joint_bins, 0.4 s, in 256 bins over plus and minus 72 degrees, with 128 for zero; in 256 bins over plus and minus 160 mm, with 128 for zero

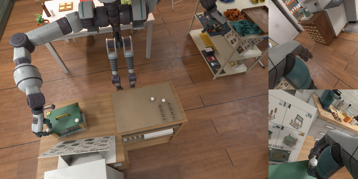R joints 114 68 -103 91 60 -55 57, 792 -538 183, -1 1 -100, 92 -39 -1, 19, tips 22 37 153, 34 76 155, 9 76 155. L joints 88 136 -63 128 74 -72 69, 267 739 410, 0 1 -100, -38 -93 -1, 119, tips 22 14 152, 30 -130 154, 6 -130 154. Torso joints 488. Base. Camera 1173 57 1210, -52 3 -86, 12 99 -4

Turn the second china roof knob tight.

125 113 131 120 121 81 196 8 128 128 128 128 128 128 128 128 128 128 128 128 128 128 128 128 255 128 128 128 128 128 128 128 128 128 129 128 128 128
